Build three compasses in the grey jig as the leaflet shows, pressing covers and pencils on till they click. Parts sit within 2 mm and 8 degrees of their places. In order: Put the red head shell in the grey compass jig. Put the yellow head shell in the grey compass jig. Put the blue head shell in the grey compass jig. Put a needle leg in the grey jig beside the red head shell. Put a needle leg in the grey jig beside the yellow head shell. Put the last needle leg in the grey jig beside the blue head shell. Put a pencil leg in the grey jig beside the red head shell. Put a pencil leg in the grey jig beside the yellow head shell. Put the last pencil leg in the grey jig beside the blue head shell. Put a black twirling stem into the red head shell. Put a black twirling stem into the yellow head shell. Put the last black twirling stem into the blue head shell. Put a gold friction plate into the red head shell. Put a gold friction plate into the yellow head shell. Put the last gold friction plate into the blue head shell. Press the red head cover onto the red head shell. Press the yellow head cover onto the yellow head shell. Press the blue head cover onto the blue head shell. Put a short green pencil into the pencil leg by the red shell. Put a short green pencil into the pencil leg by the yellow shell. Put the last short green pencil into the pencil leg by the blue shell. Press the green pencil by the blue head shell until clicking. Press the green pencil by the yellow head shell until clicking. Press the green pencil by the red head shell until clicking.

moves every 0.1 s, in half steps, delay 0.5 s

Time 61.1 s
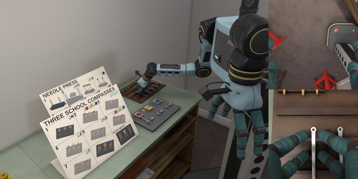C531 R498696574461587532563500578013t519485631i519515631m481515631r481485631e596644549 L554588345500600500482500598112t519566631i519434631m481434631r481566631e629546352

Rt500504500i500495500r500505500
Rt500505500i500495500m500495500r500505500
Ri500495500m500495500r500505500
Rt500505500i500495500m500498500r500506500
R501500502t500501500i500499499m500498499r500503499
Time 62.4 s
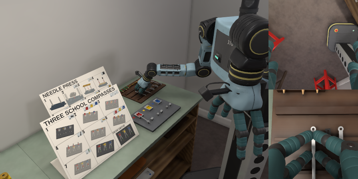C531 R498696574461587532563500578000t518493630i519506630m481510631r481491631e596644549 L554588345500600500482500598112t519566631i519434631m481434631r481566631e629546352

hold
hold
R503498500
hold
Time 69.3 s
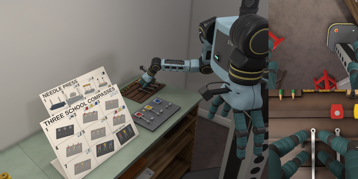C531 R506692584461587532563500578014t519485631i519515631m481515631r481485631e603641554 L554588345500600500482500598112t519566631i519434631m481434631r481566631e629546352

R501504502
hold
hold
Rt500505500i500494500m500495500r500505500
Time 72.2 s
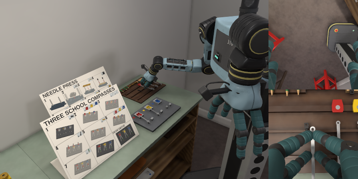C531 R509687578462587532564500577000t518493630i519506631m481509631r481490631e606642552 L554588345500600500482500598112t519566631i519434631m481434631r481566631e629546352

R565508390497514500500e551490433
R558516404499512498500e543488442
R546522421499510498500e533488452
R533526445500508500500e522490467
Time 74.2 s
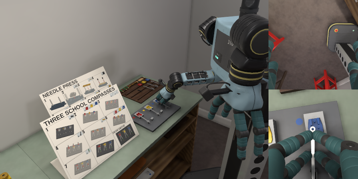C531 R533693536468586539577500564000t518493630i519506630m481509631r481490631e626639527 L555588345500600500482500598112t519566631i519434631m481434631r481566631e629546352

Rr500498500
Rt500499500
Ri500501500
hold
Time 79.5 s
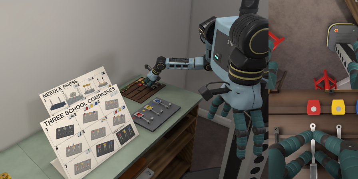C531 R514692592461587532563500578000t518493631i519506631m481509631r481491631e610638557 L554588345500600500482500598112t519566631i519434631m481434631r481566631e629546352

R500500500
hold
R501496494
R500488484
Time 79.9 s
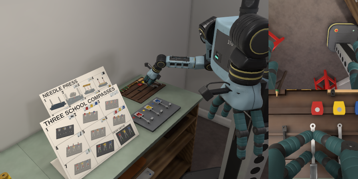C531 R514689589461587532563500578000t518493631i519506630m481509631r481491631e611638557 L554588345500600500482500598112t519566631i519434631m481434631r481566631e629546352

R498484463500498500500
R497482433
R494486404500496500500e503512472
R492492383500496500500e499516464
R490496371500494500500e496518460
R491498365e492520455
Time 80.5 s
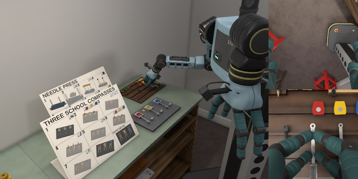C531 R514688588461587532563500578000t518493631i519506630m481509631r481491631e611638557 L554588345500600500482500598112t519566631i519434631m481434631r481566631e629546352

R491498365498494501500
R491498365498494501500
R491500363497494500500
R491498363499494498500e476520445
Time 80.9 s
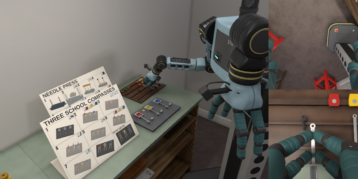C531 R513686575461586531562500579000t518493631i519506630m481509631r481491631e611640553 L554588345500600500482500598112t519566631i519434631m481434631r481566631e629546352

R491498363500494500500e474518446
R490500364500494500500e471516446
R491502365498494501500e472514440
R492504370497494500500e471510439
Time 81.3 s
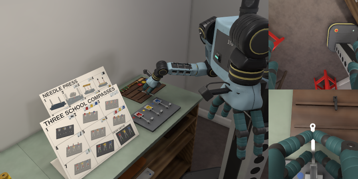C531 R511686554460586530559500580000t518493631i519506630m481509631r481491631e610643545 L554588345500600500482500598112t519566631i519434631m481434631r481566631e629545352

R494510381498494501500e474506443
R495518399498494501500e476504452
R496524423
R497524448
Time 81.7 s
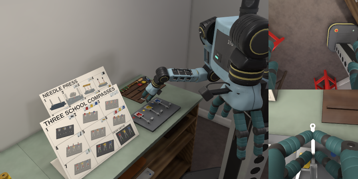C531 R510686531459586529557499582000t518493631i519506630m481509631r481491631e605646536 L554588345500600500482500598112t519566631i519434631m481434631r481566631e629546352

R500520472
R500512487
hold
hold
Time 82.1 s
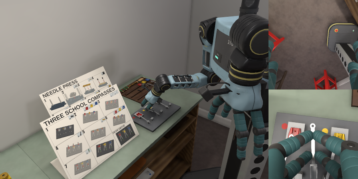C531 R508687512458586528555499584000t518493631i519506630m481509631r481491631e601648527 L554588345500600500482500598112t519566631i519434631m481434631r481566631e629546352

hold
R503504503499498498500
R503506503
R503510503
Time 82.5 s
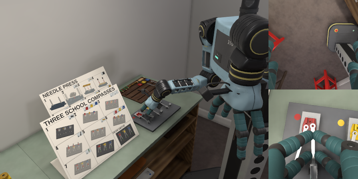C531 R508691505458586527554500584000t518493631i519506630m481509631r481491631e600648523 L554588345500600500482500598112t519566631i519434631m481434631r481566631e629546352

R501512502
R501512502
R500510503
Rt500500499i500499499m500497498r500502499
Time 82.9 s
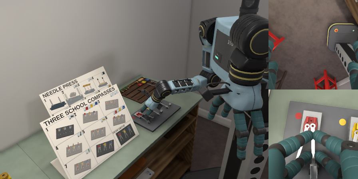C531 R508691504458587527553500585000t518493631i519506630m481509631r481491631e600648523 L554588345500600500482500598112t519566631i519434631m481434631r481566631e629546352

Rt500496500i500504500m500501499r500499500
Rt500494501i500507501m500504500r500496500
Rt500494501m500504500r500496500
hold
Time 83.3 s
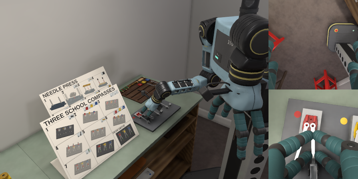C531 R508693504458587526553500585000t518493631i519506630m481509631r481491631e600648523 L554588345500600500482500598112t519566631i519434631m481434631r481566631e629546352

Ri500502500
hold
hold
R501486502
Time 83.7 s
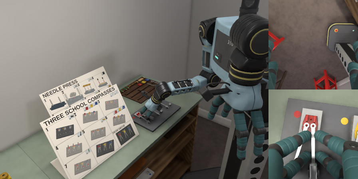C531 R507694504458587526553500585005t519489631i519511631m481511631r481488631e600648523 L554588345500600500482500598112t519566631i519434631m481434631r481566631e629546352

R502470506
R505456532
R511454564500502500500t500499500i500502500m500502500r500499500e517498533
R515464601500504500500e527496553
R520478626501506502500t500499500m500501500e535492565
R521490640501506502500e540488568
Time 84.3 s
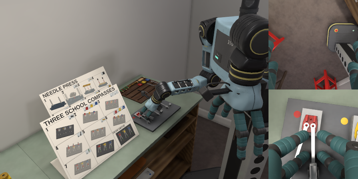C531 R507693505458587526553500585011t519486631i519513631m481514631r481486631e600648523 L554588345500600500482500598112t519566631i519434631m481434631r481566631e629546352

R522496644501506502500e540484568
R522498644500506500500e537480565
R522498644502506499500e535476562
R521498646502506499500e534474560
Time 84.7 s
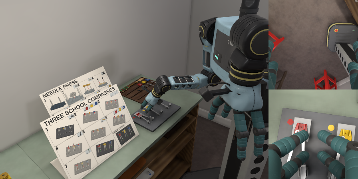C531 R509687512458587526553500585013t519486631i519515631m481515631r481486631e602648527 L554588344500600500482500598112t519566631i519434631m481434631r481566631e629546352

R521498646503506500500e530472558
R522498647501506502500e527472555
R522498647501506502500e525472552
R522498647501506502500e520472550
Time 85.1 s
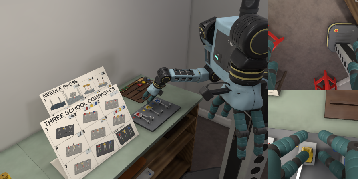C531 R512686534459587527556501583014t519485631i519515631m481515631r481485631e609645538 L554588345500600500482500598112t519566631i519434631m481434631r481566631e629546352

R522498644500506500500e514472548
R523502642500506500500e509474546
R522506637500506500500e504476543
R520514623503506500500e499480534
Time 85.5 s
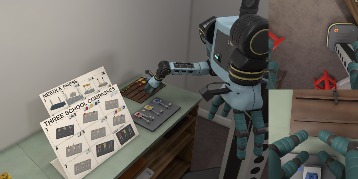C531 R515686557460587529559500581014t519485631i519515631m481515631r481485631e614641548 L554588345500600500482500598112t519566631i519434631m481434631r481566631e629546352

R515522601e496486527
R513526572
R509528546500502500500
hold
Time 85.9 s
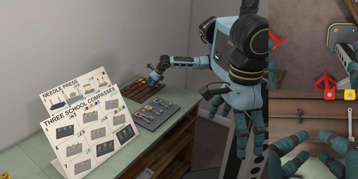C531 R519686581460587530561501579014t519485631i519515631m481515631r481485631e616636556 L555588345500600500482500598112t519566631i519434631m481434631r481566631e629546352

R503510510
hold
hold
hold
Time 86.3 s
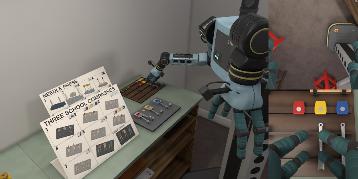C531 R521689598461587531563500578014t519485631i519515631m481515631r481485631e616634561 L555588345500600500482500598112t519566631i519434631m481434631r481566631e629546352

R502510499
R502520499
R500526500
R500524500
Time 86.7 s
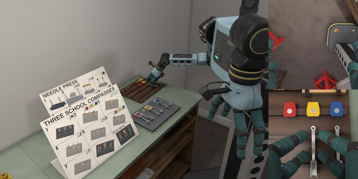C531 R522691601461587531563500578014t519485631i519515631m481515631r481485631e615634561 L555588345500600500482500598112t519566631i519434631m481434631r481566631e629546352

R501520502
R503514500
hold
hold
hold
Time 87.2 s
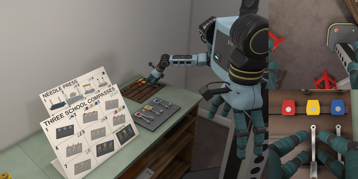C531 R522694601461587531563500578014t519485631i519515631m481515631r481485631e615634561 L555588345500600500482500598112t519566631i519434631m481434631r481566631e629546352

Rt500505500i500495500m500495500r500505500
hold
Rt500505500i500495500m500495500r500505500
Rt500505500i500495500m500495500r500505500
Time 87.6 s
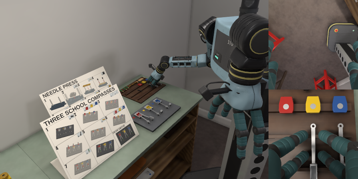C531 R522697601461587531563500577014t519485631i519515631m481515631r481485631e614635560 L554588345500600500482500598112t519566631i519434631m481434631r481566631e629546352

Rt500505500i500495500m500495500r500505500
R500500500t500505500i500495500m500499500r500501500
Rt500501499i500498499m500497498r500503498
R500496500t500504498i500494497m500492496r500508496
